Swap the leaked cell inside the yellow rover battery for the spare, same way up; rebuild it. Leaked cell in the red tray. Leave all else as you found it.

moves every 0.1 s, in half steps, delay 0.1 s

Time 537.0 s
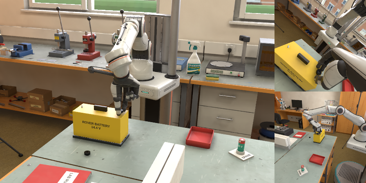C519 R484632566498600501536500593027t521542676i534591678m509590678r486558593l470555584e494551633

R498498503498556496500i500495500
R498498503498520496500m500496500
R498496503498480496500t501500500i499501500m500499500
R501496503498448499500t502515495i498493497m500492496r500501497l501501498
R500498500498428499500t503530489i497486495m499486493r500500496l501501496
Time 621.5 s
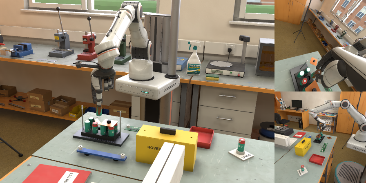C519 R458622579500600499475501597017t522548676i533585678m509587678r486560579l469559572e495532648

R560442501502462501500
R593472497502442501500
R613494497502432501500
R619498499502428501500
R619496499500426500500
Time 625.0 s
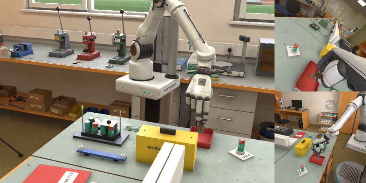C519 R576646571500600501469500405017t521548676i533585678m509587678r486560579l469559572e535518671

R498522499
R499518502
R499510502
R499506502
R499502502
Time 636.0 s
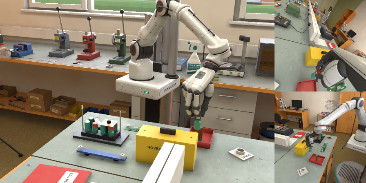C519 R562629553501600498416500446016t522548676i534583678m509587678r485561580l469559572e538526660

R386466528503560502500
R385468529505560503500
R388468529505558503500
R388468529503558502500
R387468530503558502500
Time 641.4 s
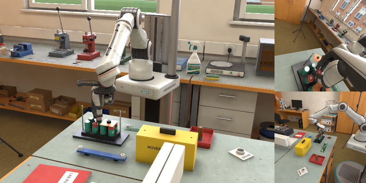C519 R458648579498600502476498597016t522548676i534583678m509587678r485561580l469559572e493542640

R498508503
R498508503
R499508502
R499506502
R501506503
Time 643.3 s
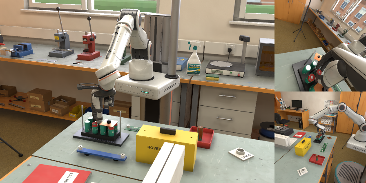C519 R458651579498600502476498597021t521545676i534585678m509589678r485561580l469559572e493543639

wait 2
R500494504t500499500
R500488504t501499499r501500500l499500500
R499482502m500499500
R499478502
R499474502
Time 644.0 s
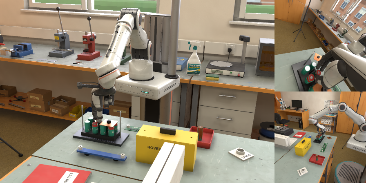C519 R458648579498600502476498597022t522544676i534586678m509589678r486561580l468559572e493541640

R499474502t500501501i500501500r500500501l500500501
R501484503t499500501i500502500r499498506l502498505
Ri500503500r499498505l502497507
Rr499497509l501499504
Rm500501500r500498507l501497504
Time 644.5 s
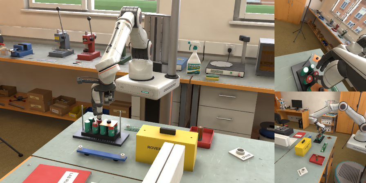C519 R458644579498600502476498597023t521544676i534588678m509589678r486559585l469557578e493540641

R499494502r500499507l501498504
R498482503r500500503
R498466503r500500502l501500502
R499450502r500500501l501501502
R501442503
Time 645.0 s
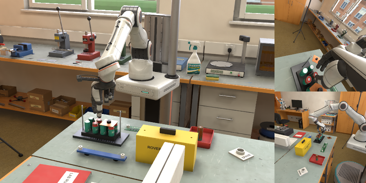C519 R458639580498600502476498597024t521544676i534589678m509590678r486557593l470555582e494538642

R499440502l500501502
R500450504
R498462503
R499472502
R499480502
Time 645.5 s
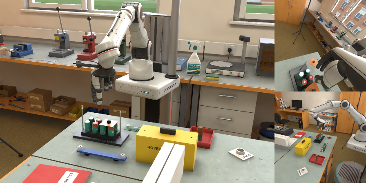C519 R458626579498600501476498597024t521544676i534589678m509590678r486557594l470556585e494535645

R501486503
hold
hold
R498498503
hold
hold
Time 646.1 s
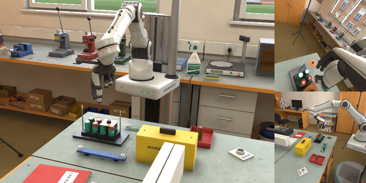C519 R458624579498600502476498597024t521544676i534589678m509590678r486557594l470556585e494534645

hold
Rt500497501i499505502m500498498
Rt500482503i498522504m498484486
Rt500461503i495540503m498471460
Rt501451499i492546498m500478444
Rt501458495i493537494m501491447
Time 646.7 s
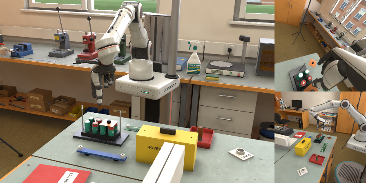C519 R458624579498600502476498597066t521508680i529629681m507561637r486557594l470556585e494534645

Ri492520495
Rm501500487
hold
hold
hold
hold
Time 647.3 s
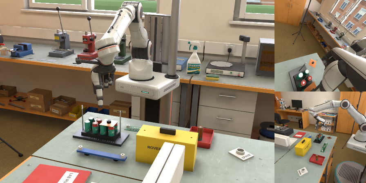C519 R458624579498600502476498597100t522484675i521649676m509561606r486557594l470556585e494534645

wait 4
R494500522501484498500t499511502i500489502
R487502541501468498500t499517502i500483502
R482500557498458499500t500517501i500484501
R481500563498452499500t500512500i500488500
R479502567500448500500t500511500i500488500
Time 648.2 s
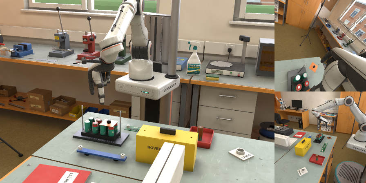C519 R454625590500600501448499586071t522503677i521629678m509561606r486557594l470556585e497523658

R479504567500448500500t500513500i500488500
R481508563500452500500t500513500i500488500
R481516559500458500500t500510499i500488492
R486530547499466502500t500509495i500488486
R489542538499474502500t500509488i502488480
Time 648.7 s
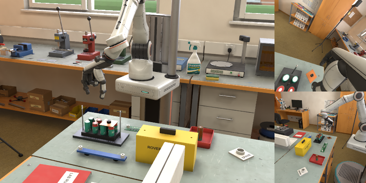C519 R450629605501600500417501556042t521521675i521608670m509561606r486557594l470556585e501512677

R493552528501480503500t501509483i502490486
R492560521502484501500t500504489i502490493
R493564519500486500500t501504490i501497498
R494564522499486502500t502508494i501496500
R495562520499486502500t500502500i500499500
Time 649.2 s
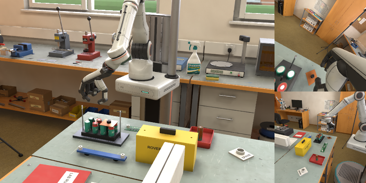C519 R448646611500600501409500542025t523532656i524596656m509561606r486557594l470556585e500512676

R495562520500486500500t499501502i500496499m500500498r500500499l500500499
R494554518500488500500t500501499i500499500m500501500r500500501l501500500
R495546516499490502500
R498534511499494502500m500500501r500500501
R499522506t501504499
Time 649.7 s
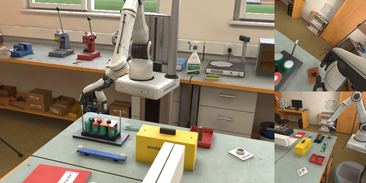C519 R447660615500600501405500532021t523535655i524594656m509562606r486557594l470556585e497515671

R500514504t501504499i500497499m500500499r500500499
R499508502t501507498i501494498m500500496r500500496l500500497
R499502502t500500499i500499500m499500500r500500499l500499500
Rt500500501i499502501m500500502r500500501l500500501
Rt500499501
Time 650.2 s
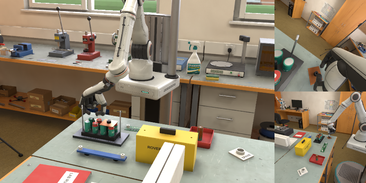C519 R446663615500600501405500532016t524539654i525592656m509562605r486557593l470555584e497516669

Rm500500501
hold
hold
R502514501498498499500
R502530501
R499534502
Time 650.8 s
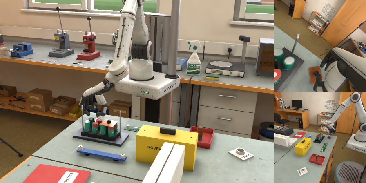C519 R447666615500600500405500531016t524540655i524593657m509562606r486557594l470556585e496517667

R497526501
R501520503
R501514503
R499508502
R499504502
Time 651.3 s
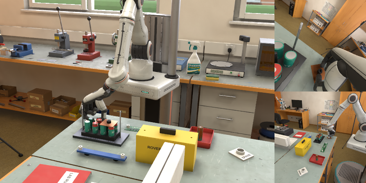C519 R446672615500600500405500531016t524540655i524593657m509562606r486557594l470556585e495520663

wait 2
Rt500503500i500497500
Rt500505500i500495500
Rt500505500
Ri500495500
Rt500502500i500495500
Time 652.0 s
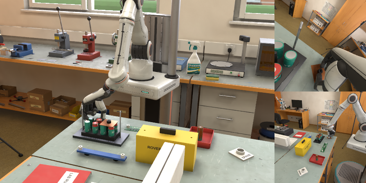C519 R446672615500600500405500531009t524545655i525589656m509561605r486557594l470556585e495520663

hold
Rt500497500i500495500
Ri500495500
hold
Rt500503499i500499499m500500499r500500499l500500499
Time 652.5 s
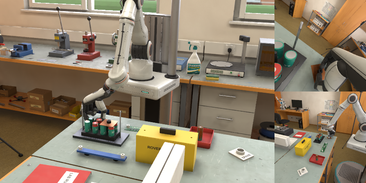C519 R446672615500600500405500531008t524543655i525583657m509561605r486557594l470556585e495520663

Rt501507498i501498498m500500496r500500496l500500497
Rt501509497i501496497m500500495l501500496
Rt501507498m500500495r500500496l501501496
Rt500506498i500494498m500500495r500500496l501501496
Ri501494498m500500496r500500496
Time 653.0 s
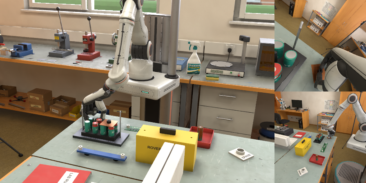C519 R446672615500600500405500531004t525546654i526582656m509561600r486557589l470556580e495520662

R499496502t500506498m500500496r500501496l501501497
R499492502m500500496r500501496l500501497
R501486503m500500496r500501496l500501497
R501480503m500500496r500501496l500501497
R500476500
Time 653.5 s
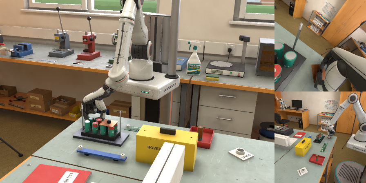C519 R446670615500600500405500531004t524547654i526582656m509562593r486558583l470558575e496519664

R500474500m500501497r499501498l500501498
R499480502m500502498r499502498l500501498
hold
hold
hold
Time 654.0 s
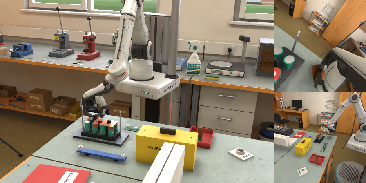C519 R446666615500600500405500531005t524547654i526582656m509563589r486560580l469559572e496517667

R501480498500496500500
R502458497500492500500
R500434496500486500500
R501420494500484500500
R501406491500482500500
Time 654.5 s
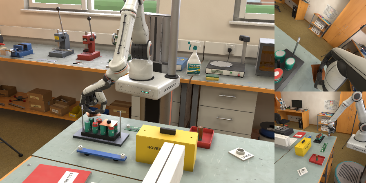C519 R446655614500600500403500524005t524547654i526582656m509563589r486560580l469559572e499512678

R502396489500478500500
R502400485500468500500
R503418479500458500500
R504450465500436500500
R505476456498418499500
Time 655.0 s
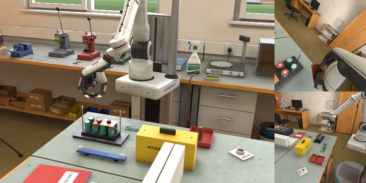C519 R447631609500600500400500492005t524547654i526582656m509563589r486560580l469559572e505506698

R506492459498424499500
R505496468496438500500
R506498471496444500500
R503498476496454500500
R501498482496468500500
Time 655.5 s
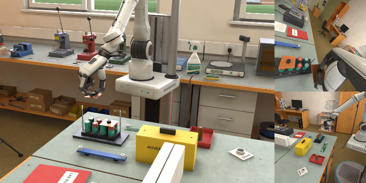C519 R449630599500600501425501434005t524547654i526582656m509563589r486560580l469559572e504506701

R500498488497476498500
R499498490497480498500
R499498490498480499500
R502498489497480501500
R502500489497480501500
